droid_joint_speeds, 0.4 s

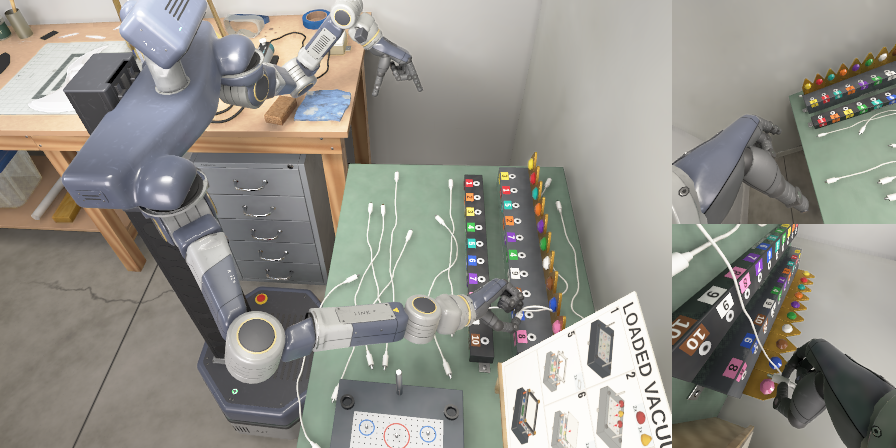R joints 47 78 -103 67 -19 7 29, 728 -236 130, 89 -17 -43, 21 98 5, 1, tips 18 34 106, 19 55 108, 6 45 63, -10 43 56, -22 42 51. L joints 74 64 -44 110 67 -100 28, 443 350 261, 4 -25 -97, -99 -17 0, 72, tips 15 12 123, 15 -106 124, 6 -44 74, -10 -40 66, -21 -39 60. Torso joints 554. Base. Camera 533 -791 1032, -18 64 -74, 98 15 -11

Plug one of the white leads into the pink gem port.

[-0.24, -0.27, 0.26, -0.52, -0.07, 0.26, -0.24, 1.00, 0.000, -0.002, 0.002, -0.002, 0.004, 0.003, 0.000, 0.000, 0.000, 0.000, 0.000, 0.000, 0.000, 0.000, 0.000, 0.00, 0.00, 0.00, 0.01, 0.00, 0.00, 0.00, 0.25, 0.000, 0.000, 0.000, 0.000, 0.000, 0.000, 0.000, 0.000, 0.000, 0.000, 0.000, 0.000, 0.000, 0.000, 0.000, 0.000, 0.000, 0.000, 0.000]
